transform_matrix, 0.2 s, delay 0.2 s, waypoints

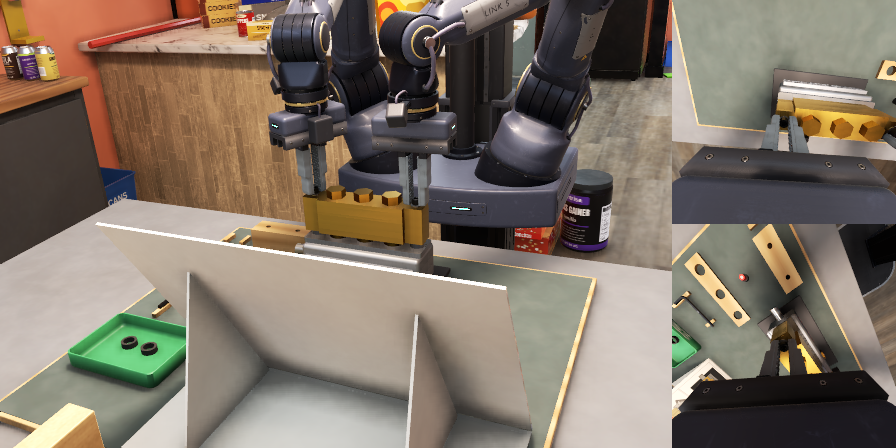R 504 -76 169, 0 0 -100, -88 48 0, 12. L 503 92 168, 0 0 -100, 3 -100 0, 12. Base. Camera 1363 423 542, -80 -43 -41, -44 89 -8
right matrix: -0.475 -0.880 0.004 0.504 -0.880 0.475 0.003 -0.076 -0.004 -0.002 -1.000 0.169; gripper: 0.012
left matrix: 1.000 0.030 0.001 0.503 0.030 -1.000 0.001 0.092 0.001 -0.001 -1.000 0.168; gripper: 0.012
base: 0.000 0.000 0.000

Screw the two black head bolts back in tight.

right matrix: -0.483 -0.876 0.004 0.504 -0.876 0.483 0.001 -0.076 -0.002 -0.003 -1.000 0.168; gripper: 0.021
left matrix: 1.000 0.023 0.000 0.503 0.023 -1.000 0.000 0.093 0.000 0.000 -1.000 0.168; gripper: 0.020
